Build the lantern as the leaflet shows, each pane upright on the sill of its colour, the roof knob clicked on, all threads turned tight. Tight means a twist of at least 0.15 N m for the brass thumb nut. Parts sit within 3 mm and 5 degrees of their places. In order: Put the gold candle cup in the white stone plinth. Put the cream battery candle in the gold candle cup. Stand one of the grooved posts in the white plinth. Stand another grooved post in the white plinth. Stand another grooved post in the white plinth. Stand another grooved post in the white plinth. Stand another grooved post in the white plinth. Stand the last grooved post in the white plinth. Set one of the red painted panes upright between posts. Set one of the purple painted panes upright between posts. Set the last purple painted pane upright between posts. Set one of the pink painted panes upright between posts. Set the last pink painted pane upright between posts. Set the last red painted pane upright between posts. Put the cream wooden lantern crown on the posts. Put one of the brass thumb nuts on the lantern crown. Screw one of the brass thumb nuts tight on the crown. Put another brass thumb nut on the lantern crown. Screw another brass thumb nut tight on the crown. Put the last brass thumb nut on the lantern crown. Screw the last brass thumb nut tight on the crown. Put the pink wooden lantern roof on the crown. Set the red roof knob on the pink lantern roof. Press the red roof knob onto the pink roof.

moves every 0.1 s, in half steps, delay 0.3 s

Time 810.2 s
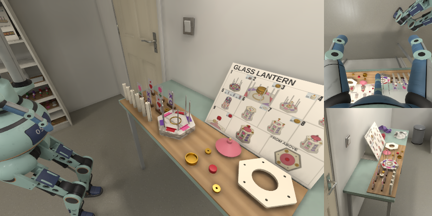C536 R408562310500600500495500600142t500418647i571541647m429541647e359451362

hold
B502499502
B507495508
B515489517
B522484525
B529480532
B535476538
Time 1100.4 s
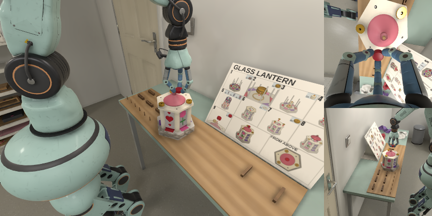C536 R511572382501600499596500529023t500481646i517509646m483509646e448452366

hold
hold
hold
R501500502
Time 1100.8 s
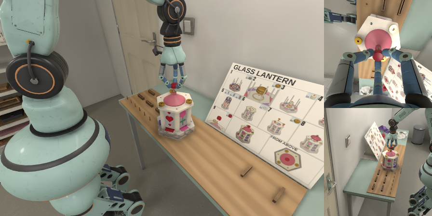C536 R508572389500600499596500529023t500481646i517510646m483510646e447451368

hold
R500500500
hold
hold
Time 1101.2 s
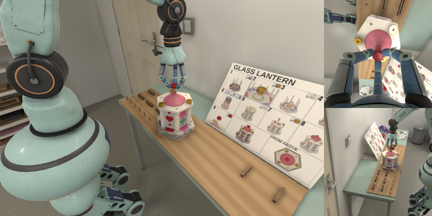C536 R508573389500600500596500529023t500481646i517510646m483510646e447452368

R500510500
R498520501
R498520501
R501514502
hold
R500502500
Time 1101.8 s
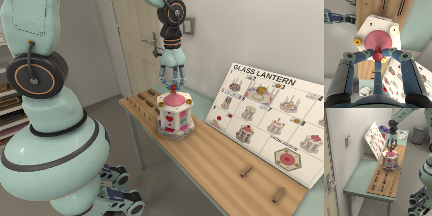C536 R507575389500600500596500529023t500481646i517510646m483510646e448452368

hold
hold
hold
R500504500
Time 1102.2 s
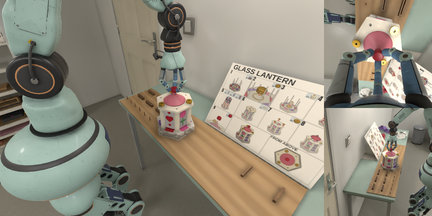C536 R507577389500600500596500529023t500481646i517510646m483510646e449453369

R500506500t500506498i494497498m507495497
Rt500502499i498499499m502498499
R500498500t500499500i501500500m499501500
Rt500497500i503501500m497502500
Rt500497500i502501500
Ri502501500
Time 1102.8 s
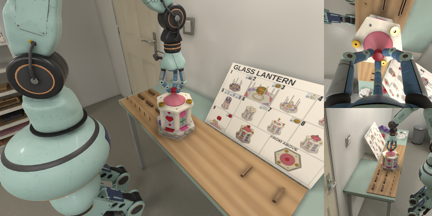C536 R507577389500600500596500529024t500481646i517510646m482510646e450453369

Rt500498500
Rt500498500i501501500
R500492500i501501500m499501500
R500484500t500506500i496498500m504498500
R500480500t500511500i491495500m509495500
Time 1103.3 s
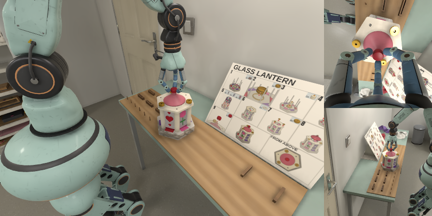C536 R507577389500600500596500529031t500477646i520511646m480512646e450453369

R500482500t500511500i491495500m509494500
R500490500t500505500i493496500m507496500
Rt500506497i492495496m508495496
Rt500503500i497498500m503498500
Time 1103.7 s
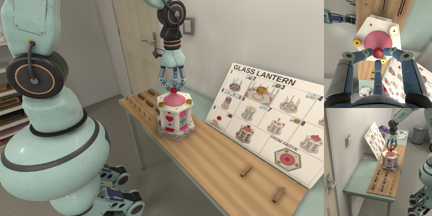C536 R507574389500600500596500529020t500483647i516509646m484509646e447452368

Rt500506497i493496496m508496496
R500502500t500513493i484491489m516491489
Rt500501500i498499500m502499500
Rt500501500i497499499m502499499
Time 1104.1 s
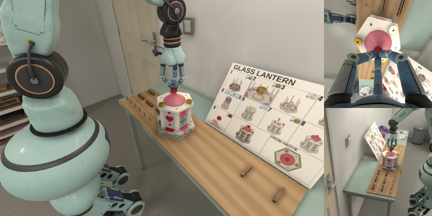C536 R507573389500600500596500529004t500490645i509505645m491505645e447452368

Rt500499501i501501501m499501501
Rt500498501i501501501m499501501
R500502500t500500501i499500500m501500500
R500508500t500501500
R500514500t500508496i491495494m509495494
R500516500t500501500i499499500m501499500
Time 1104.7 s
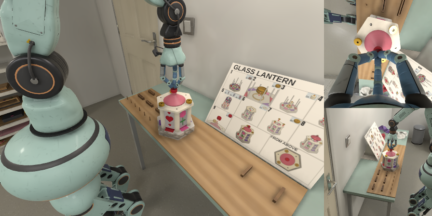C536 R507573389500600500596500529002t500491645i508504645m493504645e447452368

R503518501t500504498i494497497m506497497
R503518501t500508496i490494494m510494494
hold
Ri489494493m511494493
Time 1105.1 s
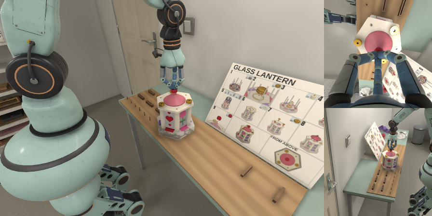C536 R507575389500600500596500529000t500492645i506504644m494504644e448452368

Rt500509496i488493493m512493493
hold
Ri488493492m512493492
hold
Ri488493493m512493493
Ri489494493m511494493
R504508500t500508497
R504502500t500507497i490494494m510494494
R503494501t500501499i496498497m504498497
R503490501t500490501i508505501m492504501
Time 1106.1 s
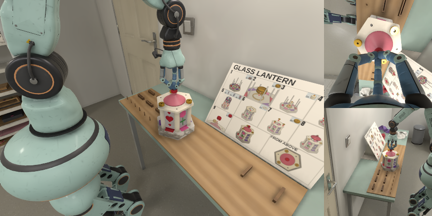C536 R507575389500600500596501529000t500493644i506503644m494503644e449452368

Rt500483501i515509502m484509502
Rt500484502i515509503m485509503
R500504500t500490501
R500510500i505503501m495503501
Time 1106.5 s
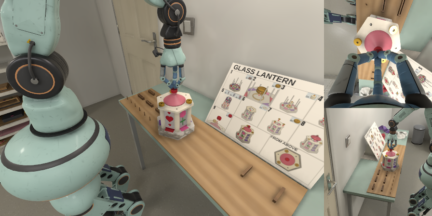C536 R507573389500600500596500529012t500484645i512507645m488506645e447452368

R500514500
R500514500t500505500i495497500m505497500
R500512500t500505500i495497500m505497500
R500510500i495497500m505497500
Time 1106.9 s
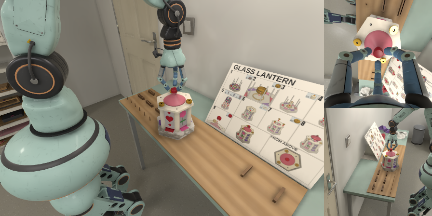C536 R507575389500600500596500529035t500474646i522513647m478513647e449452368

R500506500t500505500i495497499m505497499
Ri499500499m501500499
Rt500501500i497499499m503499499
R500502500t500504498i492496497m508495497
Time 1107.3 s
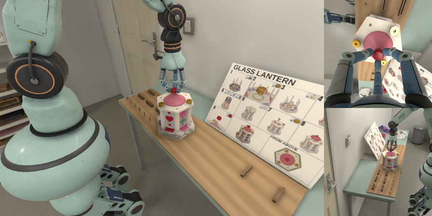C536 R508577389500600500596500529026t500479646i518510647m482510647e450453369

Rt500507496i487492494m514492494
Rt500510495i485491492m516491492
R500498500
R500494500
R500494500
hold
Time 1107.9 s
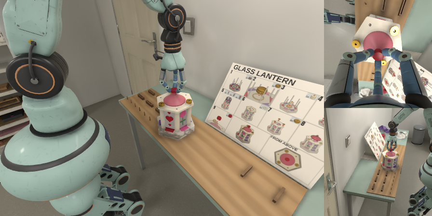C536 R508577389500600500596500529023t500481646i517509647m483510647e450453369

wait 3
R500502500
R500506500t500507497i489494495m511494495
Rt500502499i496498498m504498498
R500500500t500499500i501501500m499501500
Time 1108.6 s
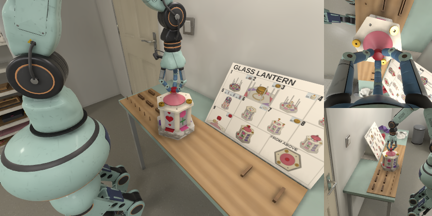C536 R508577389500600500596500529022t500481646i517509646m483510647e450453369

Rt500497500i503502500m497502500
Rt500496500i503502500m496502500
hold
Ri502501500
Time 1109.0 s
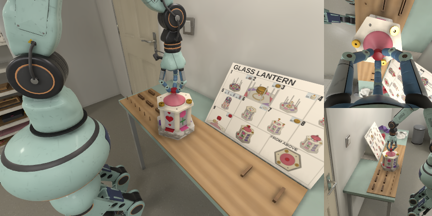C536 R508577389500600500596500529026t500479646i518510647m482510647e450453369

R500496500m499501500
R500476500i501501500
R497456499t500494500i505503500m495503500
R487442491t500482500i515509500m485509500
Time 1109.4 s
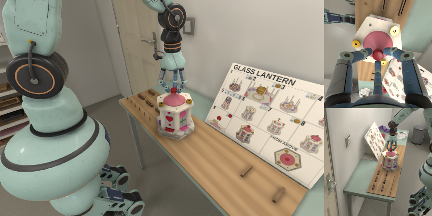C536 R508577389500600500596500529032t500476646i521511647m479512647e450453369

R471436480t500471500i525515500m476514500
R445442462t500465500i531518500m469518500
R425454444t500474500i525515499m475514499
R423470443t500484500
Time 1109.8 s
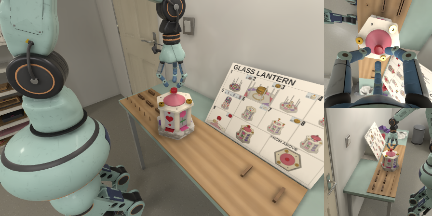C536 R506567388500600500596500529053t500464647i529517647m470517647e440449365

R433486452i507504499
R454500468
R471506480m499501500
hold
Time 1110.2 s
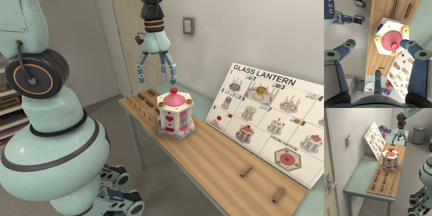C536 R492558378501600500596499529115t500434647i556533647m444532647e424445359

R496502497
hold
hold
hold
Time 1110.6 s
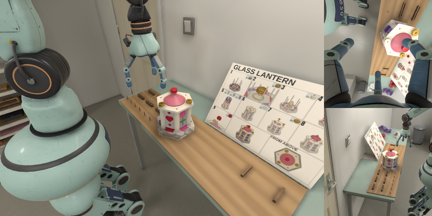C536 R485559373500600500596500529120t500432647i559534647m441534647e417444357

hold
hold
hold
hold
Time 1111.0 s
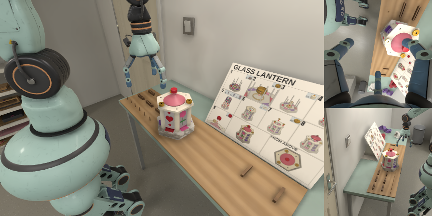C536 R485559373500600500596500529120t500432647i559534647m441534647e417444357

hold
hold
hold
hold
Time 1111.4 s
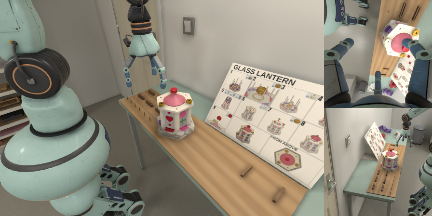C536 R485559373500600500596500529120t500432647i559534647m441534647e417444357

done
